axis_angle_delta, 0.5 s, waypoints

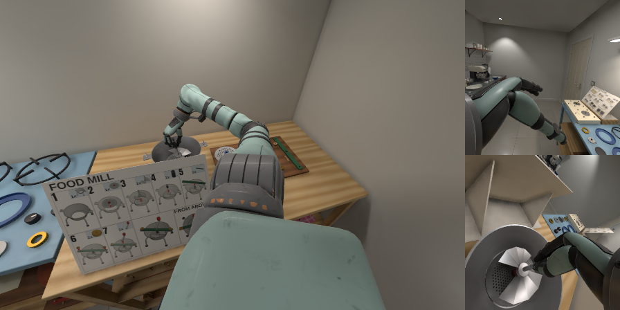R 329 -561 175, 2 1 -100, 65 76 2, 0, tips 12 32 104, 18 43 104, 3 47 106. L 390 249 585, 70 -47 -55, -67 -69 -27, 81, tips 13 10 103, 18 -89 104, 3 -89 105. Base. Head -80 43. Camera 23 -83 625, 10 -72 -69, -98 -17 3

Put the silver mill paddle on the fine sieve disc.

right position: -0.2 0.1 -0.5; rotation: 0.03 -0.02 -1.00 11.9; gripper: 0.0; thumb: -0.2 0.8 -0.3; index: 0.0 -0.1 0.0; middle: 0.1 -0.7 -0.4
left position: -0.1 0.0 0.0; rotation: -0.93 -0.14 0.35 0.1
base: 0.0 0.0 0.0
